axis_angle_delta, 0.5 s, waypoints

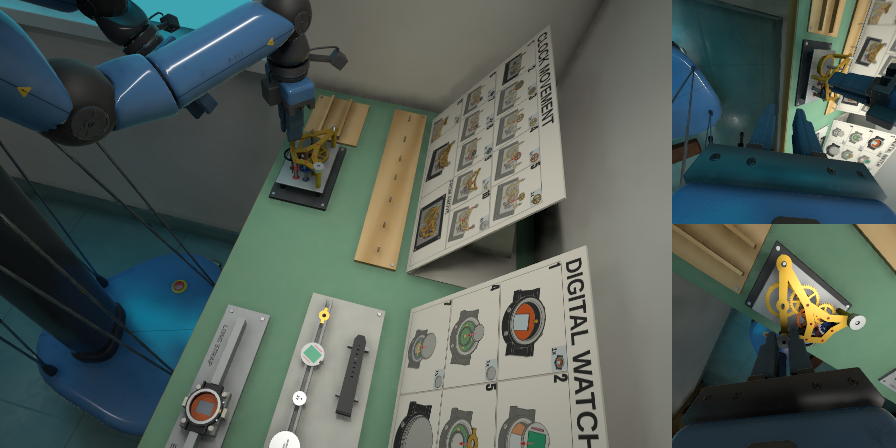R 460 105 963, 0 0 -100, 45 -89 0, 18. L 297 137 988, 58 -21 -79, 71 -35 61, 27. Base. Camera 478 -520 1520, 8 58 -81, 100 -6 5

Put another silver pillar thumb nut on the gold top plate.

right position: 0.0 0.0 -0.8; gripper: 0.0
left position: 0.0 0.0 0.0; rotation: 0.38 0.91 -0.13 0.2
base: 0.0 0.0 0.0
